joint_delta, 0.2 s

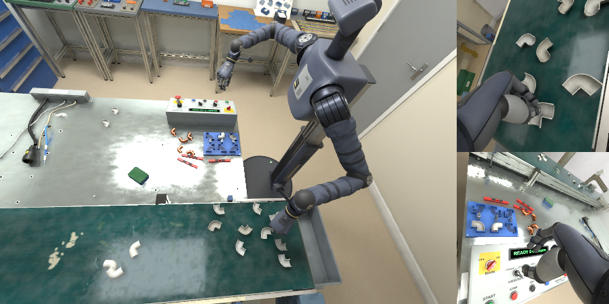R joints 57 69 -68 118 86 -51 -17, 451 -219 275, -1 0 -100, 51 86 0, 32, tips 15 23 125, 24 70 125, 7 70 125, -10 40 66, -21 39 60. L joints -47 25 50 122 36 -76 31, 199 539 161, -14 -17 -98, -61 -76 22, 0, tips 15 -38 124, 17 -52 126, 7 -44 73, -10 -41 65, -21 -39 59. Torso joints 825. Base. Camera 506 752 1011, -9 -56 -83, -99 -2 13

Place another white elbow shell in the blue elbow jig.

R500498500498500499500500t500500500r500500499l500500500 L514556531524545421523500t500495498i501505498m500500497r500500497l501500497 B500500500
